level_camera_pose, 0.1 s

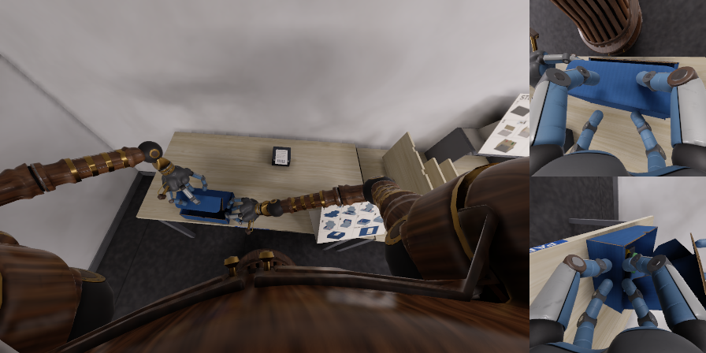R -183 930 310, -84 52 12, -27 -60 75, 33, tips 0 -28 179, 26 -2 178, -1 25 179, -27 0 179. L -343 795 345, 31 92 -22, -76 10 -64, 90, tips 0 55 178, 54 0 178, 0 -54 178, -53 -3 177. Base. Camera 1010, 0 87 49, 100 0 0
R454733327416552512473440575033t500500500i500500500m500500500r500500500 L414699336531592478424510436090t500500500i500500500m500500500r500500500 B500500500

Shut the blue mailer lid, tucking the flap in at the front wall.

R456733327416553511472440575017i499489499m489494496r500501500 L414699336531592477424510436094t500502500i503500500m500498500r496503501
